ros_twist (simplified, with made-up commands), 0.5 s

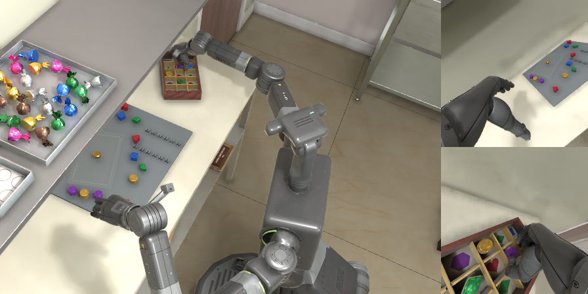R 577 -652 35, 0 0 -100, 77 -64 0, 17, tips 17 25 107, 17 69 108, 6 43 73, -10 41 63, -22 40 57. L 495 238 267, 6 -17 -98, -94 33 -11, 96, tips 15 12 123, 21 -106 124, 4 -106 125, -13 -107 122, -28 -104 102. Base. Camera 217 907 1495, 5 -63 -77, -96 -24 13

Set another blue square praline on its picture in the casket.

right_twist: {linear: {x: 0.000, y: 0.019, z: 0.037}, angular: {x: 0.00, y: 0.00, z: 0.03}}
right_gripper: {position: 0.017}
right_thumb: {thumb_x: 0.000, thumb_y: 0.000, thumb_z: 0.000}
right_index: {index_x: 0.000, index_y: 0.000, index_z: 0.000}
right_middle: {middle_x: 0.000, middle_y: 0.000, middle_z: 0.000}
right_ring: {ring_x: 0.000, ring_y: -0.002, ring_z: 0.005}
right_little: {little_x: 0.001, little_y: -0.001, little_z: 0.002}
left_twist: {linear: {x: 0.000, y: 0.000, z: 0.000}, angular: {x: 0.00, y: 0.00, z: 0.00}}
left_gripper: {position: 0.096}
left_thumb: {thumb_x: 0.000, thumb_y: 0.000, thumb_z: 0.000}
left_index: {index_x: 0.000, index_y: 0.000, index_z: 0.000}
left_middle: {middle_x: 0.000, middle_y: 0.000, middle_z: 0.000}
left_ring: {ring_x: 0.000, ring_y: 0.000, ring_z: 0.000}
left_little: {little_x: 0.000, little_y: 0.000, little_z: 0.000}
cmd_vel: {linear: {x: 0.000, y: 0.000}, angular: {z: 0.000}}
